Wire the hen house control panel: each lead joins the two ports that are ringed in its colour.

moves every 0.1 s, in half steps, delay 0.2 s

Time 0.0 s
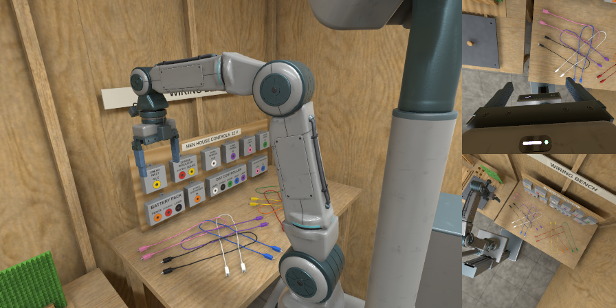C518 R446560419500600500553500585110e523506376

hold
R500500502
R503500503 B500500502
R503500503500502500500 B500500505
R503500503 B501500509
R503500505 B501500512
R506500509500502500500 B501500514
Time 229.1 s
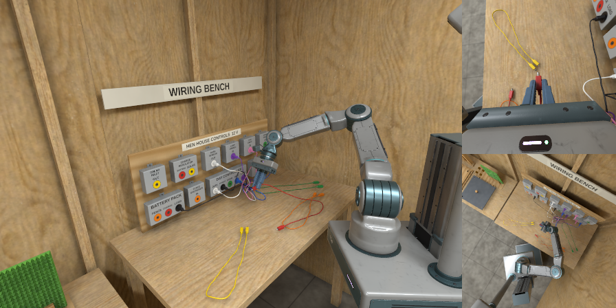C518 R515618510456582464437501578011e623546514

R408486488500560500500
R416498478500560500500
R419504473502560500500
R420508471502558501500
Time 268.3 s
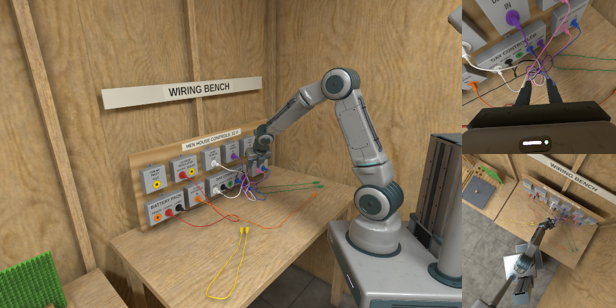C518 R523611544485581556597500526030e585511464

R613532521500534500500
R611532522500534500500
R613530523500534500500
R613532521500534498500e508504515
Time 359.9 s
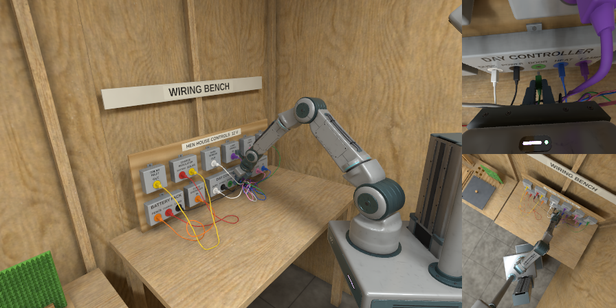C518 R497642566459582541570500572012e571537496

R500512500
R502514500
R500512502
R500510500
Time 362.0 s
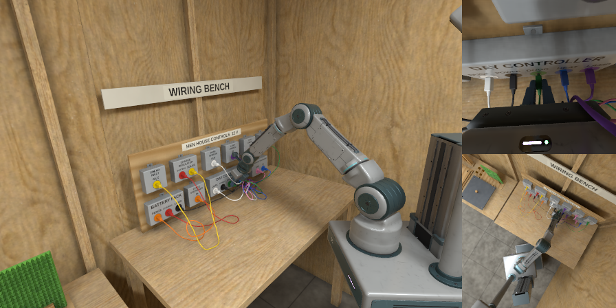C518 R493645570460583540570499572011e568543500

R485500516
R484500517
R481500521
R497504503500500500500
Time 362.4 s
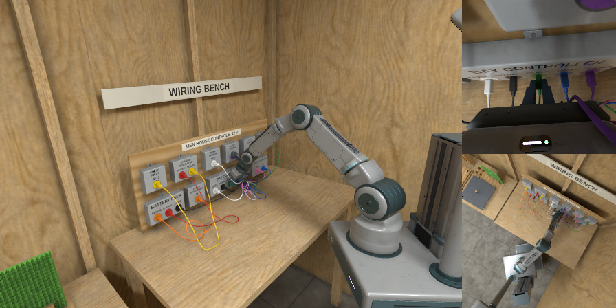C518 R492645571460583539570500572011e568544501

R497502505502500501500
hold
R497502505
hold
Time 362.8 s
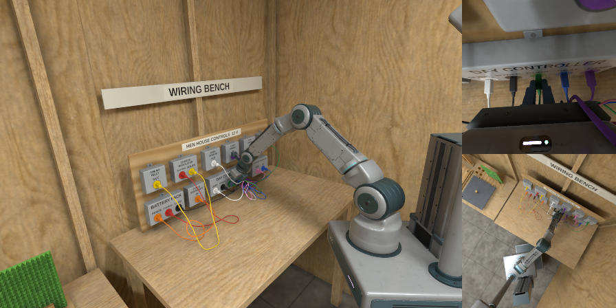C518 R492645571460583540570499572011e568544500

hold
R499500502500500502500
R502500500
hold
hold
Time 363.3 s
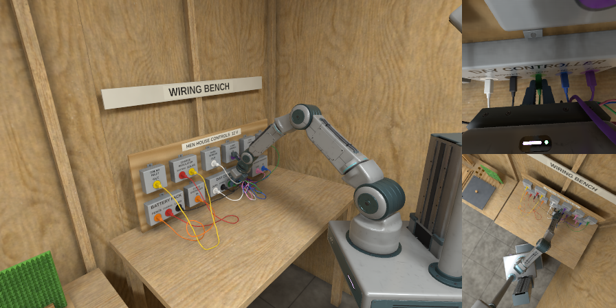C518 R492645571459582539570500572011e569543500

R502500500502500500519
hold
R500500498500500500500
R500500500
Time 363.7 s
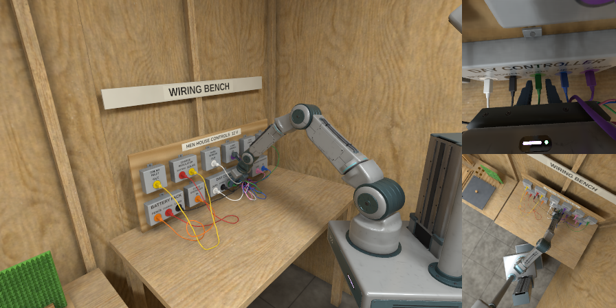C518 R493645571459582540570499572030e568543500

R500496500
R503482495
R507464488
R512450481
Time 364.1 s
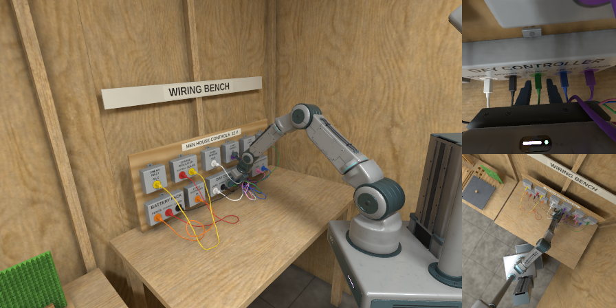C518 R493645571459582540570500572030e568543500

R514446476
R512442474
R512436474
R509432479
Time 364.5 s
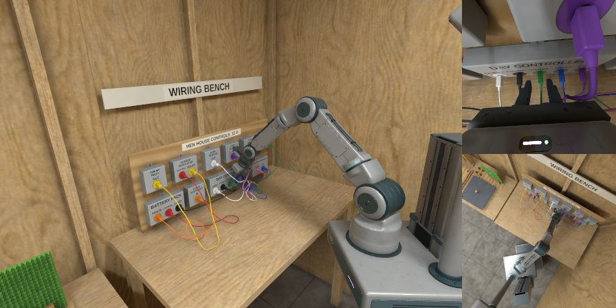C518 R495634566459582540570500572030e573534495

R506428484
R503426489
R504424491
R507420488
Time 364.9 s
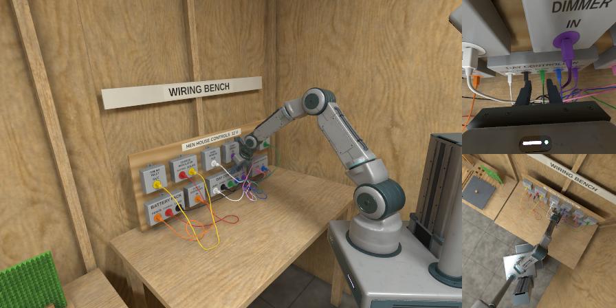C518 R497621563459582540570500572030e577528490

R514418480
R527416468
R541416457
R552420446
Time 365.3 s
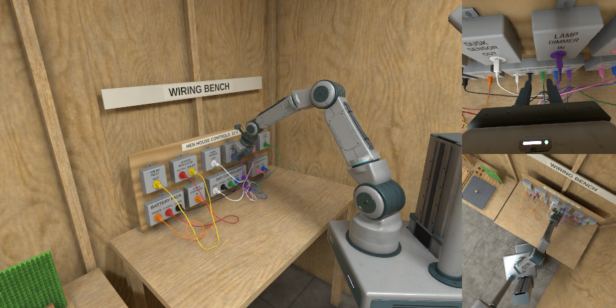C518 R500603559459582540570500572030e585520482

R560428435
R565440430
R568450427
R564458428
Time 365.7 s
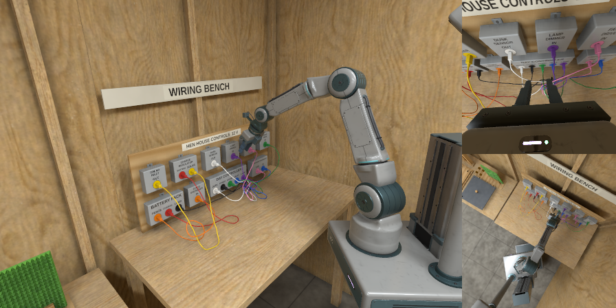C518 R511588547459582540570500572030e596510466

R558464436
R544474452
R529482468
R515492484
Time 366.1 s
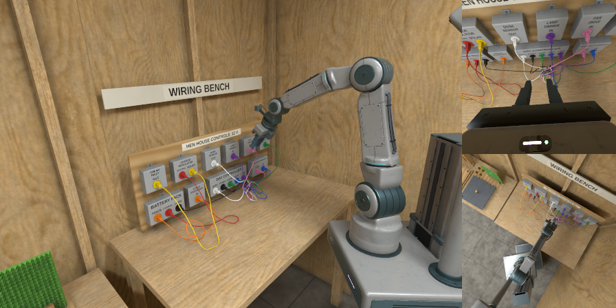C518 R523581534459582540570500572030e603504448

R507498494
hold
hold
hold
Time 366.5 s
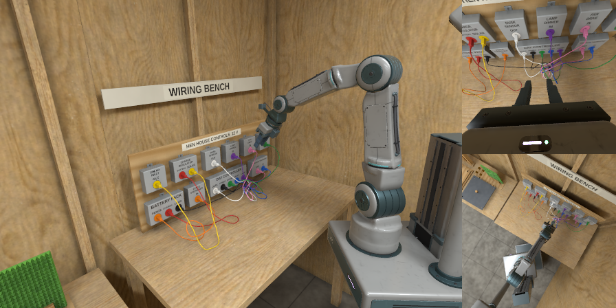C518 R525580532459582540570500572030e604504445

hold
hold
hold
hold
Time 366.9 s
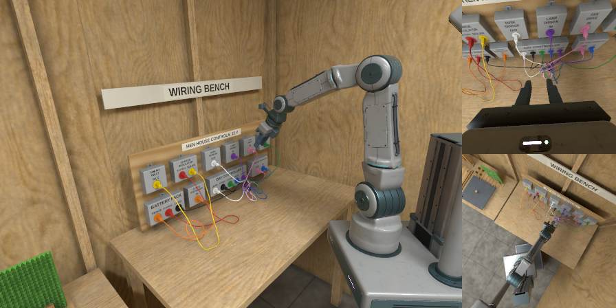C518 R525580532459582540570500572030e604504445

hold
hold
hold
hold
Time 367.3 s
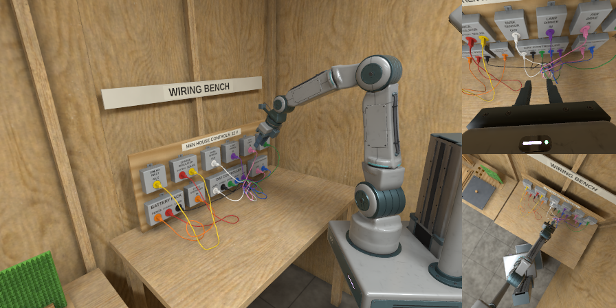C518 R525580532459582540570500572030e604504445

done
